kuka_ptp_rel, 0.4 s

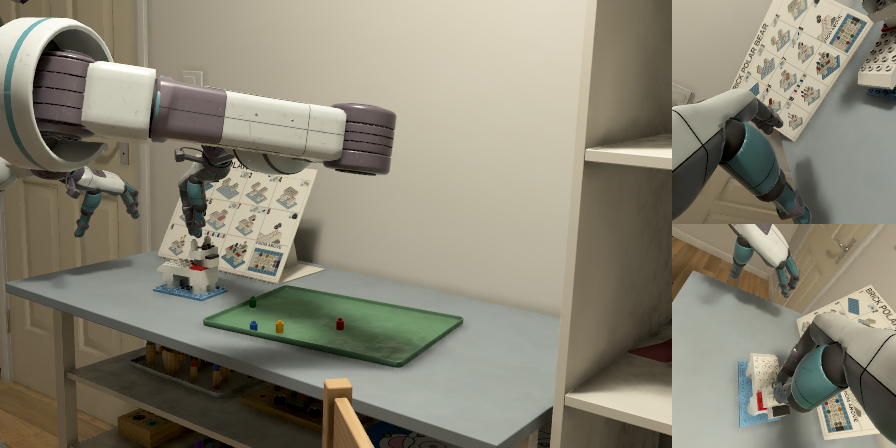R joints 103 59 -86 122 68 -50 17, 631 -121 159, 1 1 -100, 64 77 2, 0, tips 22 45 153, 25 67 155, 9 54 93. L joints 77 52 -67 129 13 -74 40, 680 148 142, 40 26 -88, -84 48 -24, 119, tips 22 14 152, 30 -130 154, 6 -130 154. Torso joints 431. Camera -1048 -1081 567, 92 34 -20, 35 -94 3

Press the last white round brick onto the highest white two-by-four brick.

R: PTP_REL {A1 -0.84, A2 -0.13, A3 -0.17, A4 -0.29, A5 -0.86, A6 0.55, A7 0.03}
R: GRIP(0.4)
R: SET_thumb({thumb_x 0.2, thumb_y 4.9, thumb_z 0.3})
